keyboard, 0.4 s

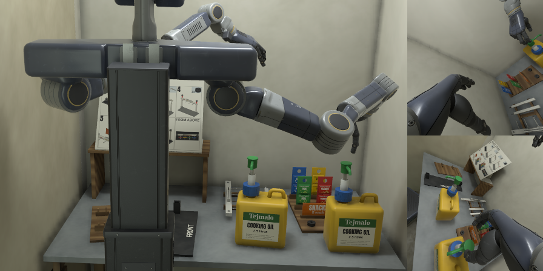R 458 501 1627, 3 100 -2, -73 3 68, 60, tips 15 9 124, 24 84 125, 7 84 125, -10 40 66, -22 39 60. L 158 278 1856, 9 93 36, -97 16 -17, 96, tips 15 12 123, 21 -106 124, 4 -106 125, -13 -107 122, -28 -104 102. Base. Camera 859, 1 28 96, 100 -2 0

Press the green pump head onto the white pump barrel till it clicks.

R> a52 r17 s34 x1
